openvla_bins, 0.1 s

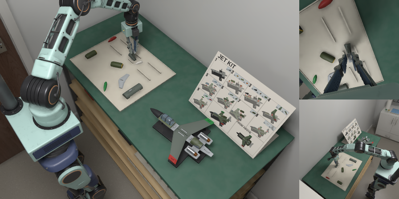R -92 -283 1616, 0 60 80, 87 -40 30, 19. Base. Camera 1203, 0 -60 -80

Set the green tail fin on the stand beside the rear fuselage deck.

128 128 128 128 128 129 15 128 128 128
